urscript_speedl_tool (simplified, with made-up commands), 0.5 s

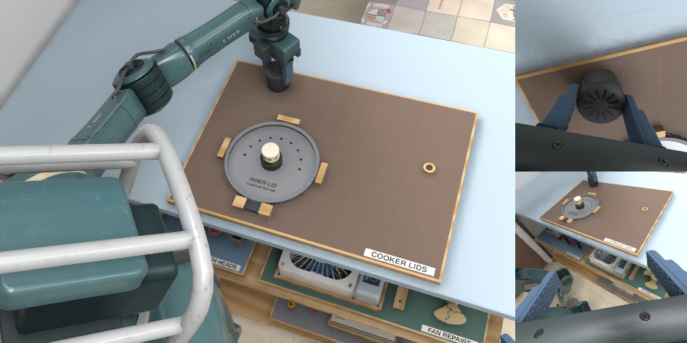R 193 760 156, -28 52 81, 94 -1 34, 110. L -52 953 834, 0 100 1, 68 1 -73, 55. Base. Camera 1013, -9 85 51, 99 10 0

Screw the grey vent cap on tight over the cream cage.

right: speedl(in_tool([0.000, 0.000, 0.000, 0.00, 0.00, 0.00]), a=5)
right: rq_move(0)
left: speedl(in_tool([-0.002, 0.000, -0.046, 0.00, 0.00, -0.02]), a=5)
left: rq_move(153)
set_base([0.000, 0.000, 0.000])
